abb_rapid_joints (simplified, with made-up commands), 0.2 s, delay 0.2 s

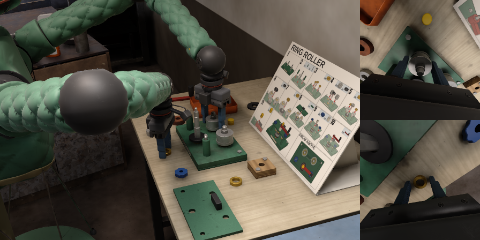R joints -44 118 38 140 95 -69 -80, 502 -294 13, 0 0 -100, -53 -85 0, 48. L joints 113 1 -111 92 -67 70 110, 678 -257 51, -1 0 -100, 46 -89 0, 57. Torso joints 456. Camera 255 -1399 700, 23 86 -46, 95 -30 -8
T_ROB_R: MoveAbsJ [-43.9,118.4,38.0,140.2,95.4,-68.8,-79.9], v10, fine, tool0;
T_ROB_R: g_MoveTo 48.1;
T_ROB_L: MoveAbsJ [112.7,0.7,-111.1,91.7,-66.5,69.7,109.9], v10, fine, tool0;
T_ROB_L: g_MoveTo 56.6;
Set_torso [455.7];

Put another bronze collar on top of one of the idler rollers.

T_ROB_R: MoveAbsJ [-43.8,118.2,37.9,140.1,95.6,-68.8,-80.1], v10, fine, tool0;
T_ROB_R: g_MoveTo 0.0;
T_ROB_L: MoveAbsJ [112.6,0.7,-111.1,91.6,-66.5,69.8,109.8], v10, fine, tool0;
T_ROB_L: g_MoveTo 63.5;
